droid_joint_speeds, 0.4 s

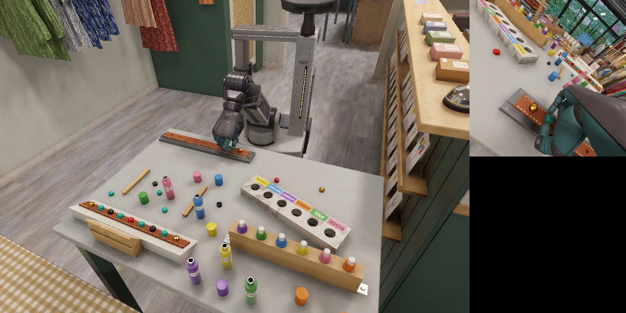R joints -1 133 18 -4 -96 5, 527 14 17, 0 1 -100, 100 -9 0, 6, tips 18 29 104, 18 66 105, 7 34 80, -8 30 72, -18 31 64. Torso joints 240. Base. Camera 1221 309 581, -73 -29 -62, -34 94 -5

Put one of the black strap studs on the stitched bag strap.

[0.06, 0.05, 0.063, 0.03, -0.05, -0.04, 0.93, 0.000, 0.000, 0.000, 0.000, 0.000, 0.000, -0.003, 0.002, 0.009, -0.002, 0.002, 0.008, -0.001, 0.003, 0.011, 0.000, 0.000, 0.000, 0.000]
